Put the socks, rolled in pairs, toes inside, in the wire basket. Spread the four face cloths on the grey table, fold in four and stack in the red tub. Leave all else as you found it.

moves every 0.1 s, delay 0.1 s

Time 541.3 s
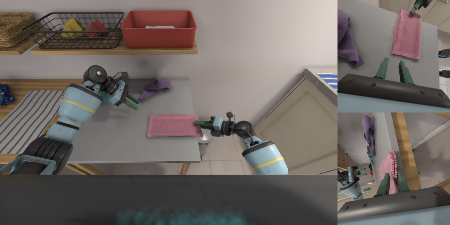C552 R540641344421543544548588499021e600616244 L465621357562579497499497400030e414595286 E500552

hold
hold
R501500500500500500490
hold
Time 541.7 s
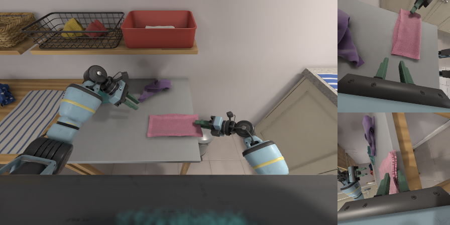C552 R540640344421543544548588499015e600616244 L465621357562579497499497400030e414595286 E500552

hold
R500501500500500500494
R500501500500500500494
hold
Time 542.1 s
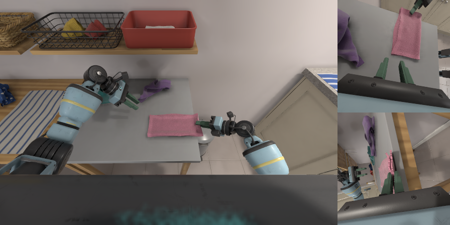C552 R540641344421543544548588499006e600616244 L465621357562579497499497400030e414595286 E500552

hold
hold
R500500500500500500490
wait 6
R505498500
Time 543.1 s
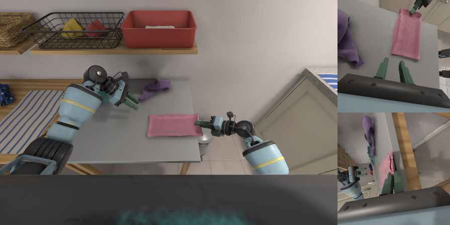C552 R540641344421543544547588499005e600616244 L465621357562579497499497400030e414595286 E500552

R510495500500500498500
R515492500501500497500
R519490500501500496500
R521488500500500495500
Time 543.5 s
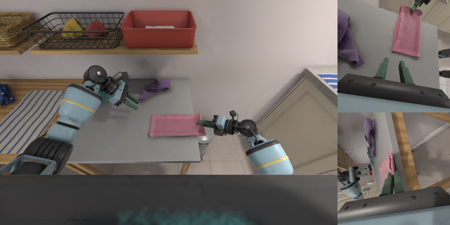C552 R544638344422545544550587499005e603615244 L465621357562579497499497400030e414595286 E500552

R520487500500500494500
R519486500501500493500
R519486500500500492500
R519484501500500491500
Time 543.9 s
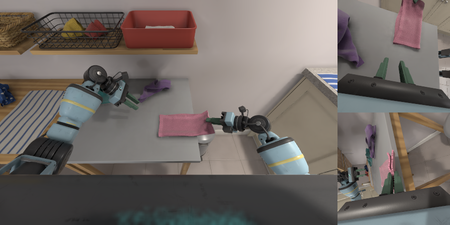C552 R553633344427551545557582500005e610610244 L465621357562579497499497400030e414595286 E500552

R520483501500500489500e514488504
R518484500500500489500
R516486500500500491500
R512490500500500493500
